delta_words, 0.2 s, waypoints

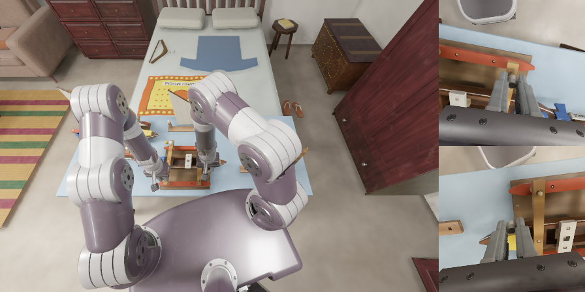R -47 776 322, 0 100 0, -100 0 -8, 17. L -259 789 282, 0 100 -1, -100 0 -1, 17. Base. Head -18 60. Camera 910, 0 87 50, 100 0 0

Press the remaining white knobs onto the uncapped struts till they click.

R left 35 down 2 near 26 cw 2 close 17 L right 0 close 17 B500500500
